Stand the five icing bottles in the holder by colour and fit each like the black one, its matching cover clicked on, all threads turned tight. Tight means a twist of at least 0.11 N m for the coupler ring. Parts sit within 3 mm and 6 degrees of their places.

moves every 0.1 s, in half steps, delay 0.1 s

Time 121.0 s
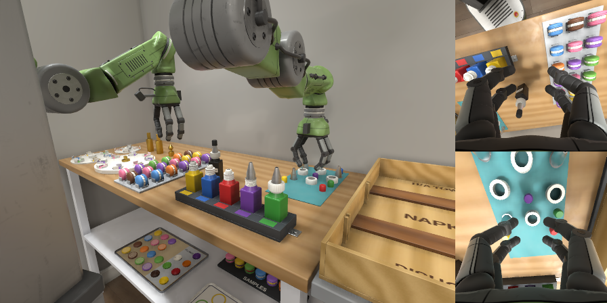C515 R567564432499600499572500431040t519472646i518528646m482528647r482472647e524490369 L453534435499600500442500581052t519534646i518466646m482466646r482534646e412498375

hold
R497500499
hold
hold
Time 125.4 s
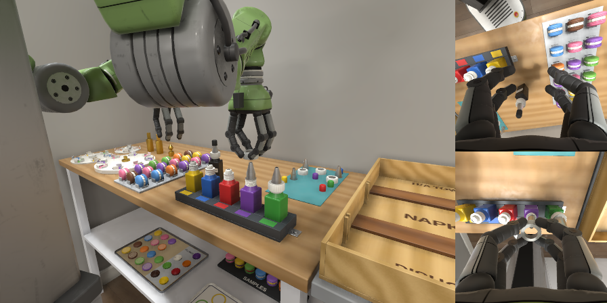C515 R513538383500600500579500439011t519487646i518514646m482513646r482486646e490494312 L453534435499600500442500581052t519534646i518466646m482466646r482534646e413498375

hold
hold
R499502498500484500500
R499508498500464500500
R499516498502440499500
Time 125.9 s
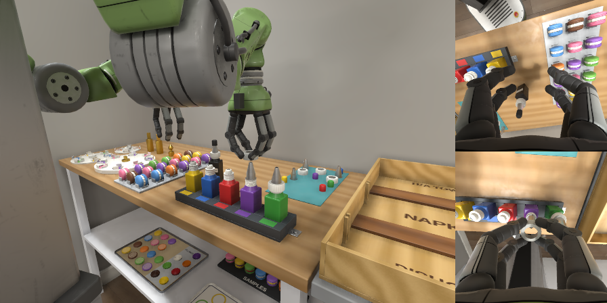C515 R513538383500600500586500449011t519487646i518514646m482513646r482486646e490494312 L453534435499600500442500581052t519534646i518466646m482466646r482534646e413498375

R499526498502426499500
R497536499502440499500i501487495m501489496r501513495
R497544499500468500500
R499544498500488500500
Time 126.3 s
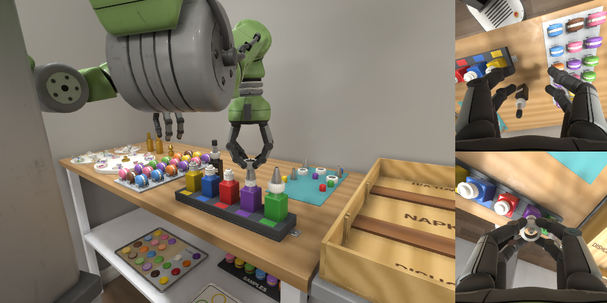C515 R513546383500600500599500486011t519487646i518514646m482513646r482486646e490497311 L453534435499600500442500581052t519534646i518466646m482466646r482534646e413498375

R499538498
R499522498
R499508498
Rt499508497i501488495m501488495r501513495
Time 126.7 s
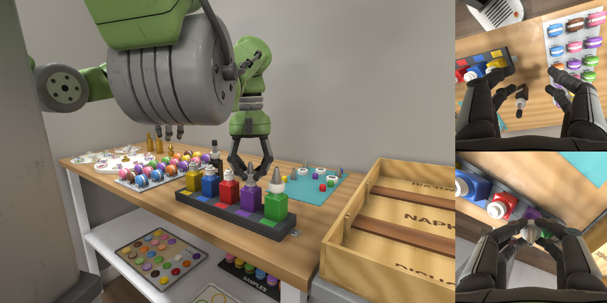C515 R513551383500600500599500487010t519488645i518514645m482513646r482486646e489499310 L453534435499600500442500581052t519534646i518466646m482466646r482534646e413498375

hold
hold
R499502498500524500500t499513494i501480491m501480491r501521490
R499502498500550500500t499519490i501473485m501472485r501529484
R499502498500582500500i501472485m501472485r501529484
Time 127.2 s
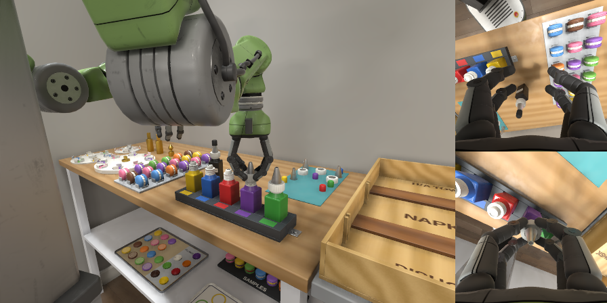C515 R513551383500600500597500477009t519488645i518513645m482513646r482487645e489500310 L453534435500600500442500581052t519534646i518466646m482466646r482534646e413498375

R498502496500606500500t498519490i501472485m501471485r501530484
R498502496500620500500i501471485m501471485r501530484
R499502498500622500500
R499502498500622500500i501472485m501471485r501529485
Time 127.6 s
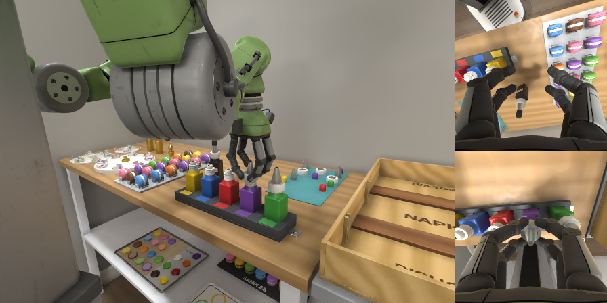C515 R513551383501600500557500418007t520489645i518513645m482512646r482487645e490504311 L453534435500600500442500581052t519534646i518466646m482466646r482534646e413498375

R499502498500622500500i501472484m501471484r501529484
R499502498500622500500i501472484m501471484r501530484
R499502498500622500500i501472485m501471485r501530484
R499502498500622500500i501472484m501471484r501530484
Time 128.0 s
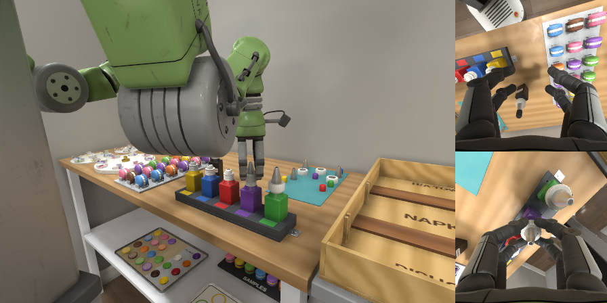C515 R513551383501600500476500403007t520489645i518513645m482512646r482487645e490509312 L453534435500600500442500581052t519534646i518466646m482466646r482534646e413498375

R499502498500622500500i501472484m501471484r501530484
R499502498500622500500i501472484m501471484r501530484e502510504
R499502498500622500500i501472485m501471485r501530484e500500500
R499502498500622500500i501472484m501471484r501530484
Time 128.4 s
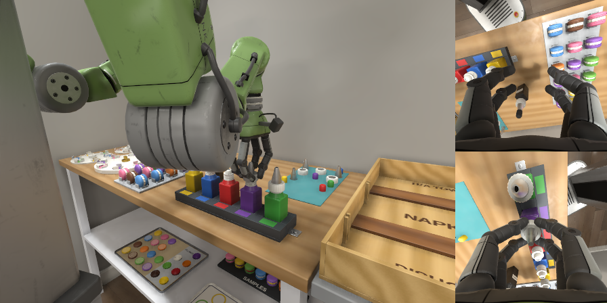C515 R513551383500600500411500454007t520489645i518513645m482512646r482487645e490511313 L453534435499600500442500581052t519534646i518466646m482466646r482534646e413498375

R499502498500624500500i502472484m502471484r502529484e500504500
R499502498500624500500i502472484m502471484r502530484e499500498
R499502498500622500500i502472484m502471484r502530484e499498498
R499502498500620500500i502472484m502471484r502530484e500502500
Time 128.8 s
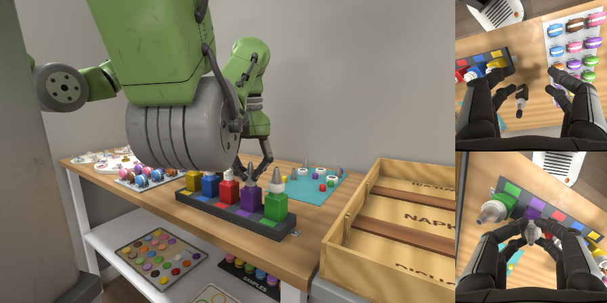C515 R513551383500600500408500538007t520489645i518513645m482512646r482487645e490511313 L453534435499600500442500581052t519534646i518466646m482466646r482534646e413498375

R499502498500620500500i502472484m502471484r502530484e500502500
R499502498500622500500i502472484m502471484r502530484e500500500
R499502498501622502500i502472484m502471484r502530484e499500498
R499502498501622502500i502472484m502471484r502530484e499500498
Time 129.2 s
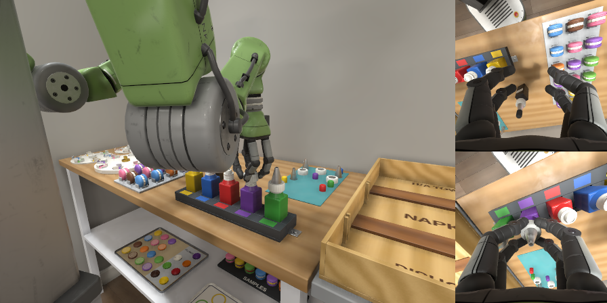C515 R513551383500600500468500595007t520489645i518513645m482512646r482487645e490511313 L453534435499600500442500581052t519534646i518466646m482466646r482534646e413498375

R498502496498622501500i502472484m502471484r502530484
R499502498498620501500i502472484m502471484r502530484e500504500
R499502498501620502500i502472484m502471484r502529484
R498502496501620502500i502472484m502471484r502530484
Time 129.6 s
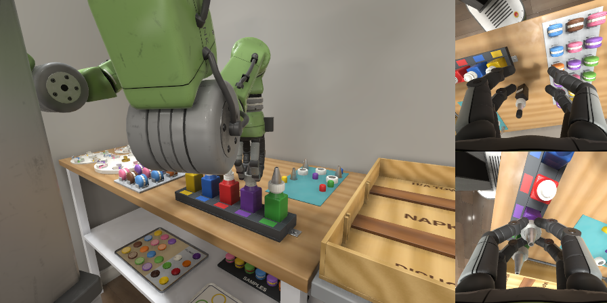C515 R513551383500600500550500587007t520489645i518513645m482512646r482487645e490512313 L453534435499600500442500581052t519534646i518466646m482466646r482534646e413498375

R498502496500614500500i502472484m502471484r502530484
R497502499500574500500i502472484m502471484r502529484
Ri502472484m502471484r502529484
R499500498501506502500i502472484m502471484r502530484
